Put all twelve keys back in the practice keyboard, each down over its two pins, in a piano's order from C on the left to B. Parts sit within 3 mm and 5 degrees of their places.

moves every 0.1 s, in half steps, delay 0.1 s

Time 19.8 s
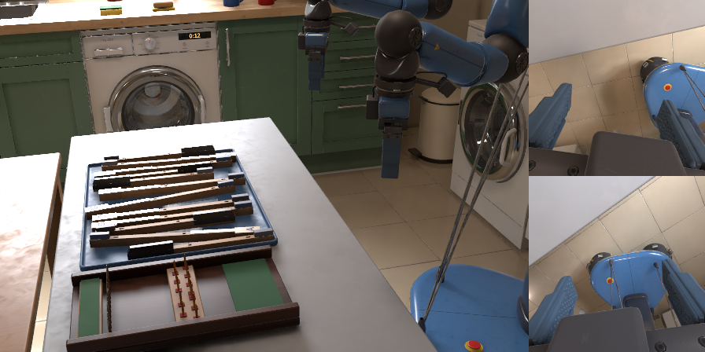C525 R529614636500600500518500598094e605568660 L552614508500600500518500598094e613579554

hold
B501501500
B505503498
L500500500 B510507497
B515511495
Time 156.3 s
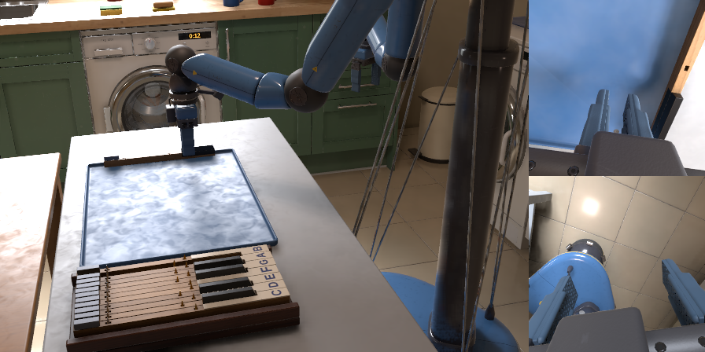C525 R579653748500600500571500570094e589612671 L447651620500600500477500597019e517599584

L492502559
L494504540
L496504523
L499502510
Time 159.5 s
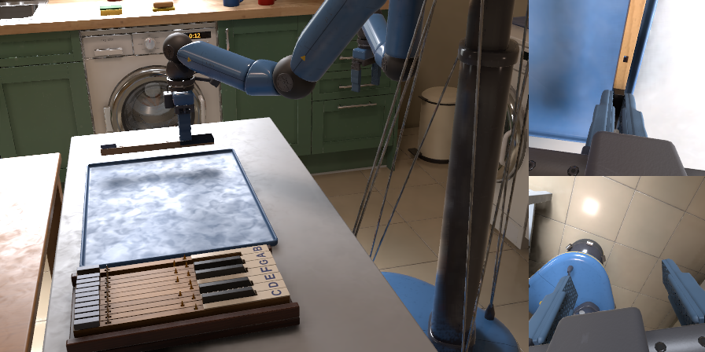C525 R579653748500600500571500570094e589612671 L445647627500600500478500598011e514597587

L504498395
L504498391
L502500392
L503500393
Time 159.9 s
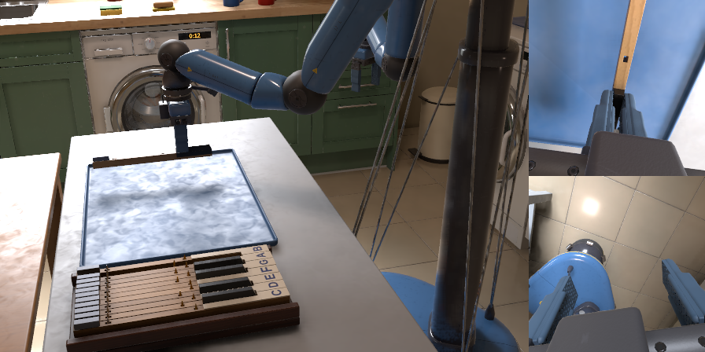C525 R579653748500600500571500570094e589612671 L445646601500600501478499598011e520603574

L502500392
L502498392
L502490392
L501480394
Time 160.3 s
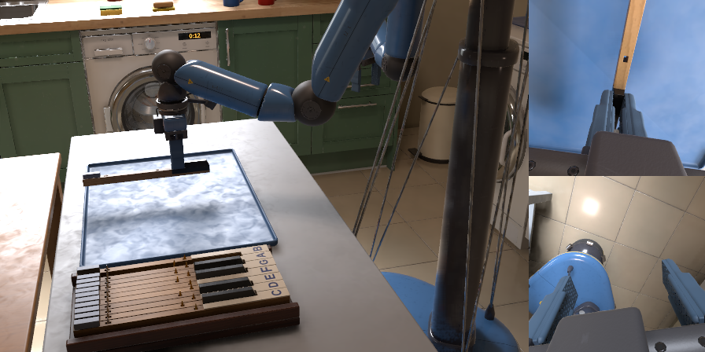C525 R579653748500600500571500570094e589612671 L446646577500600501478499598011e523605565

L502474396
L504472395
L506478394
L510488394
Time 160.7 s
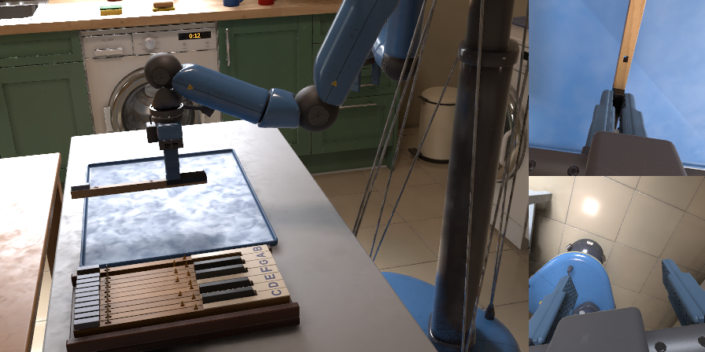C525 R579653748500600500571500570094e589612671 L446641553500600501479499598011e522605558

L517496395498498501500
L522498394
L529498395
L535498397
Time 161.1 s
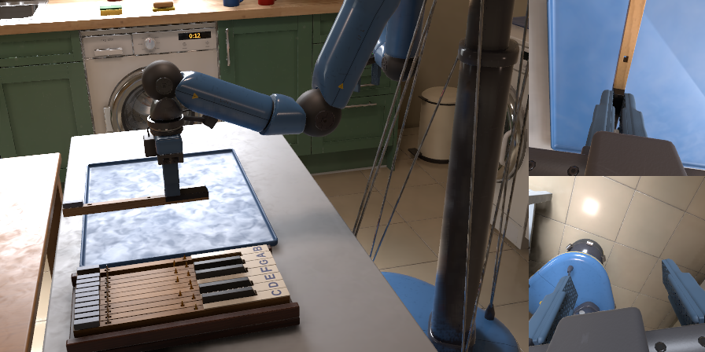C525 R579653748500600500571500570094e589612671 L450640529500600500478499597011e524605550

L539500401
L542500402
L541498404
L540500410
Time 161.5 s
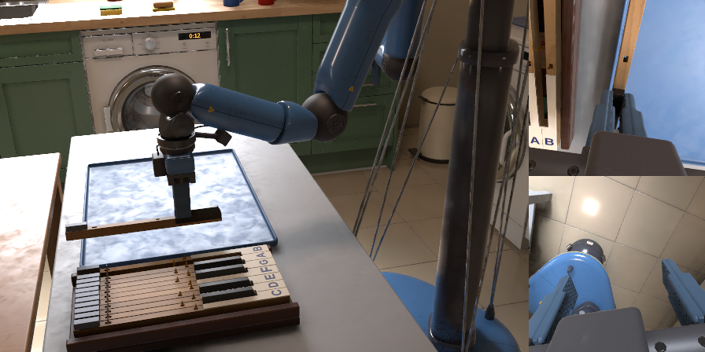C525 R579653748500600500571500570094e589612671 L459640507500600500478499597011e526604543

L532502425
L525504441
L516506459
L512508475
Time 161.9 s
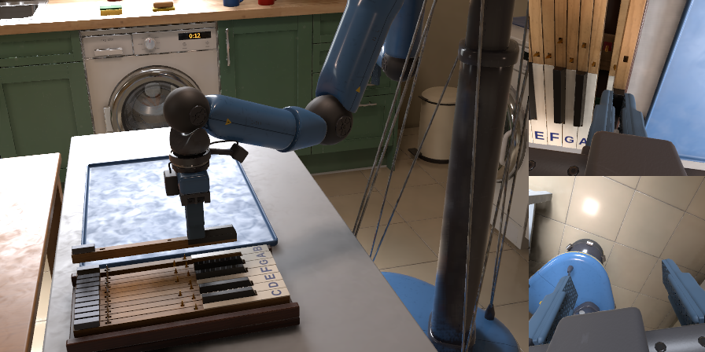C525 R579652748500600500571500570094e589612671 L466641491500600500478500597011e527603538

hold
L502500499
L500500500
L500500500
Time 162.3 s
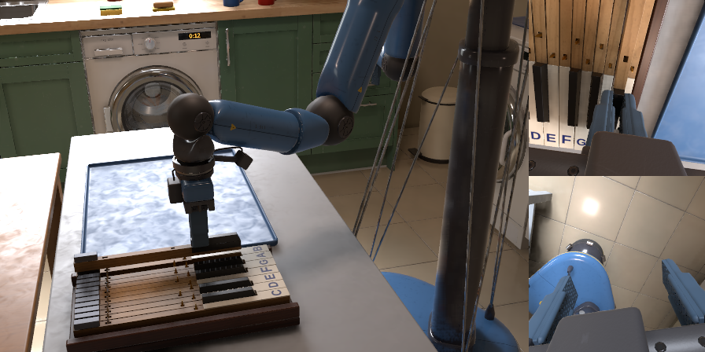C525 R579653748500600500571500570094e589612671 L467642489500600500478500597011e527603537

hold
hold
hold
L498498501
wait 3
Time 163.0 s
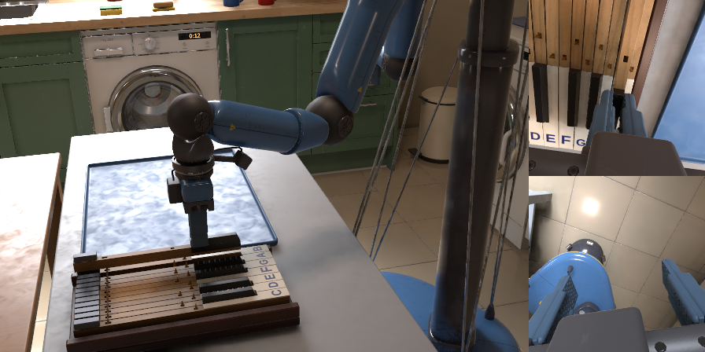C525 R579653748500600500571500570094e589612671 L467642489500600500478500597011e527603537

L501502502500498500500
L501506502
L502508499
L502508499
L500512500
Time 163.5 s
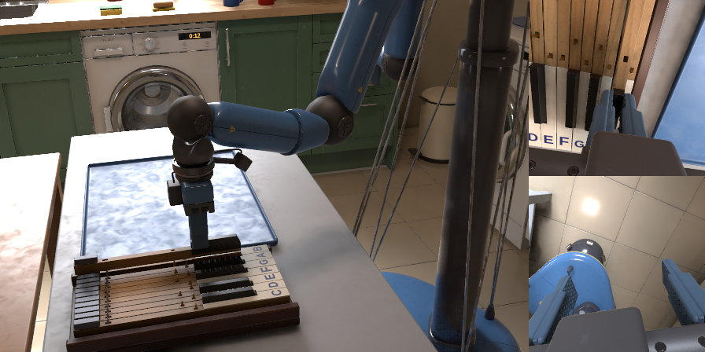C525 R579653748500600500571500570094e589612671 L467643489500600500477500597011e528603538

L500514500
L500514500
L500516500
L500516500
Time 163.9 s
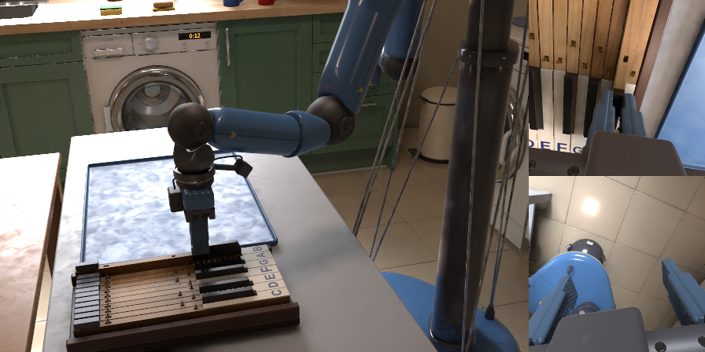C525 R579653748500600500571500570094e589612671 L467647489500600500477500597011e528604538

L500514500
L500510500
L500506500
hold
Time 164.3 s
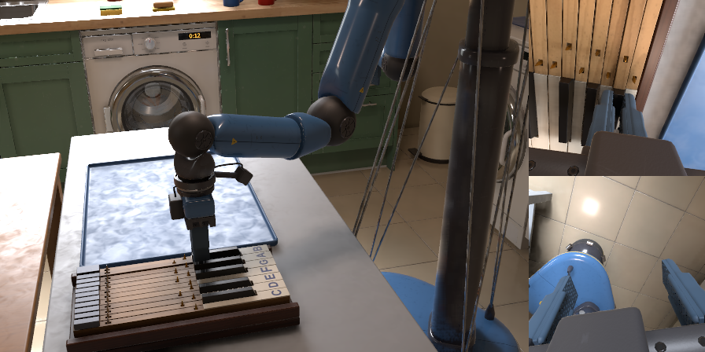C525 R579653748500600500571500570094e589612671 L467650489500600500477500597011e528604538

hold
hold
L500500500500500500510
L500500500500500500507
hold
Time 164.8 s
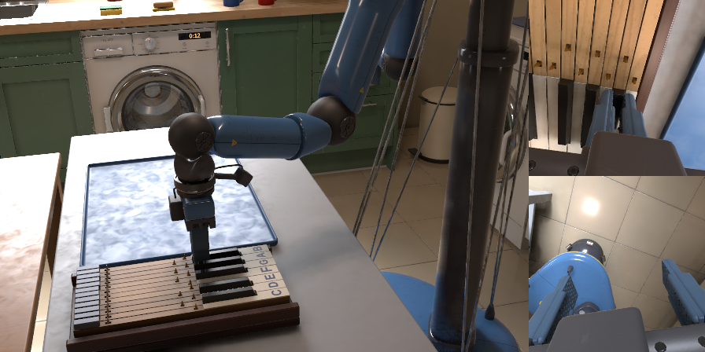C525 R579653748500600500571500570094e589612671 L467650489500600500477500597017e528604538

hold
L500494500
L500484500
L500474500
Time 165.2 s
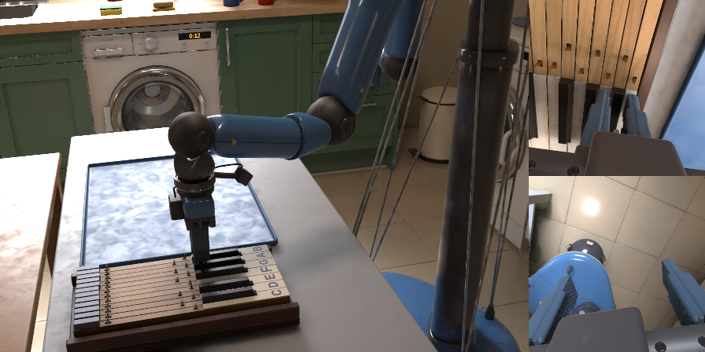C525 R579653748500600500571500570094e589612671 L467648489500600500477500597018e528604538

L500470500
L493472495
L480476484
L468472474500500500540
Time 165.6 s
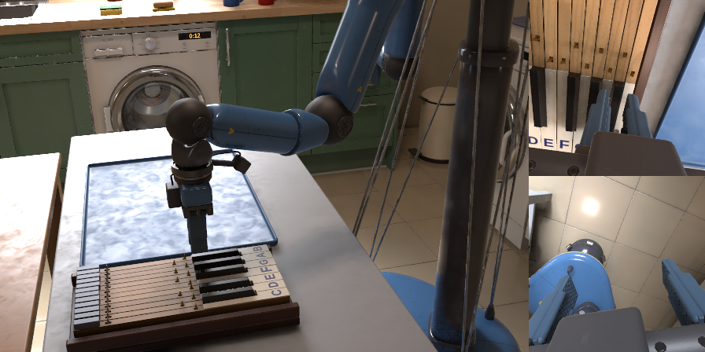C525 R579653748500600500571500570094e589612671 L465642488500600500477500597018e525602536

L462458468500500500540
L461448467500500500540
L463446470500500500539
L468452474
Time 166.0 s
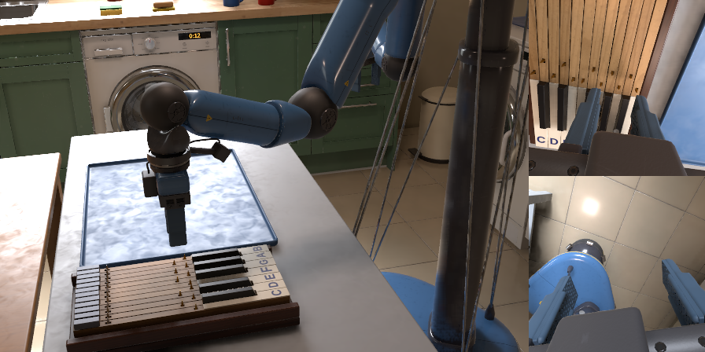C525 R579653748500600500571500570094e589612671 L456632481500600500477500597050e516595529

L472460479
L480472484
L487482489
L492490493
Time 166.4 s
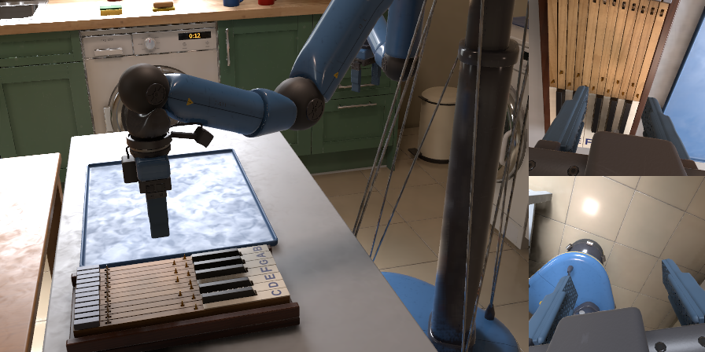C525 R579653748500600500571500570094e589612671 L451625477500600500477500597060e511590525

hold
hold
hold
hold
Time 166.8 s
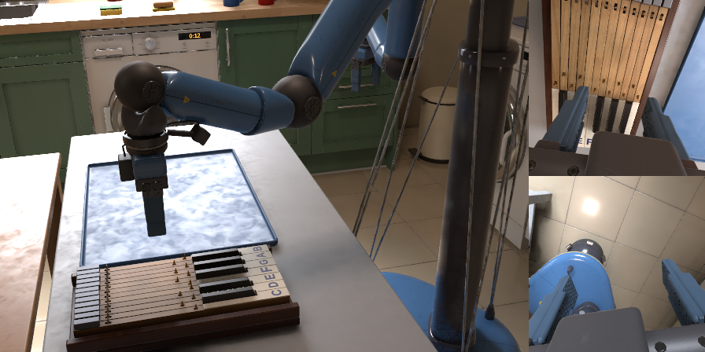C525 R579653748500600500571500570094e589612671 L451625477500600500477500597060e511589524

hold
hold
hold
hold
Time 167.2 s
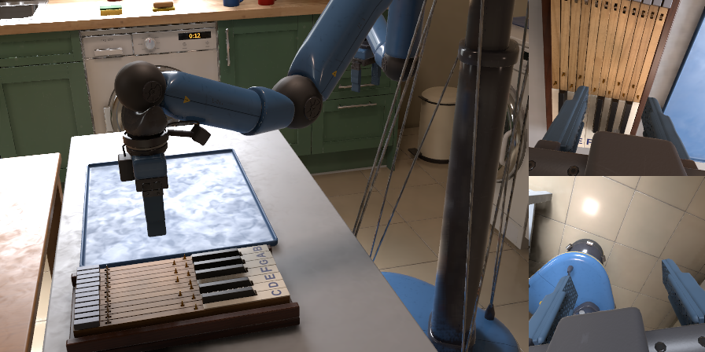C525 R579653748500600500571500570094e589612671 L451625477500600500477500597060e511589524

hold
hold
hold
hold
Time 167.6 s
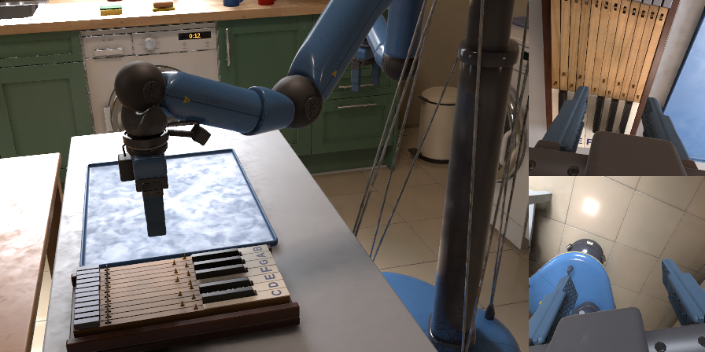C525 R579653748500600500571500570094e589612671 L451625477500600500477500597060e511589524

done
